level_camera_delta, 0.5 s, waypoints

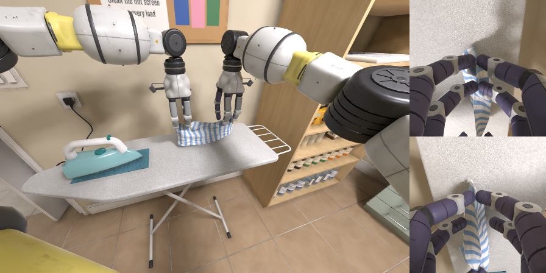R 115 346 659, -2 100 -3, 24 -2 -97, 0, tips 29 -16 234, 29 8 234, -29 36 234, -29 -36 234. L -117 346 605, 1 100 -1, -24 2 97, 0, tips 29 8 232, 29 -16 231, -29 -10 232, -29 13 233. Camera 1354, 0 58 82, 100 0 0

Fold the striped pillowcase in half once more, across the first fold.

R494490518503500498500t500522490i500466482m500500500r500500500 L494490519502500501500t500483492i500524490m500530485r500469485
